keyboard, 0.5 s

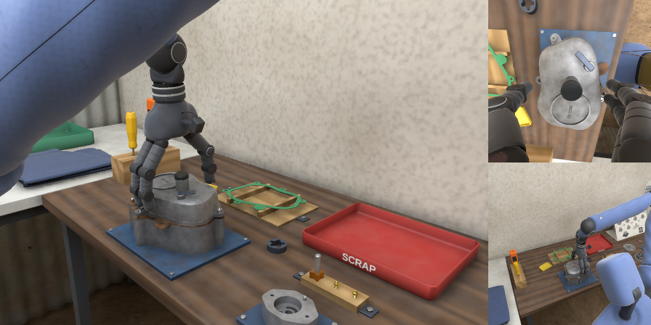R -131 301 771, 3 100 7, -72 7 -69, 134, tips 0 -79 177, 15 77 178, -15 77 178. Camera 1238, 0 31 95, 100 0 0

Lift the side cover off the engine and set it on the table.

> f10
